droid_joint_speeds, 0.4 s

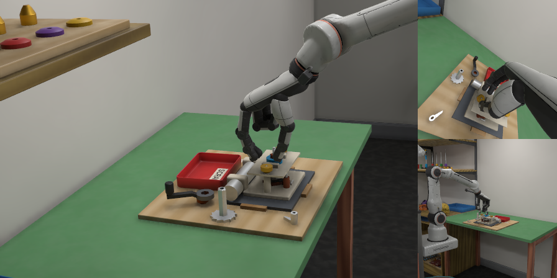R joints -3 -8 121 -3 35 -18, 573 58 129, 0 1 -100, 99 13 0, 30, tips 22 41 176, 33 94 178, 9 92 178, -14 57 93, -30 56 84. Torso joints 324. Base. Camera -66 1254 659, 52 -78 -34, -84 -53 -6

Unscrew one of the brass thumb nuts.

[-0.01, 0.03, 0.05, 0.01, -0.09, 0.03, 0.76, 0.000, 0.000, 0.000, 0.000, 0.000, 0.000, 0.000, 0.000, 0.000, 0.000, 0.000, 0.000, -0.001, -0.002, 0.002, 0.000, 0.000, 0.000, 0.000]
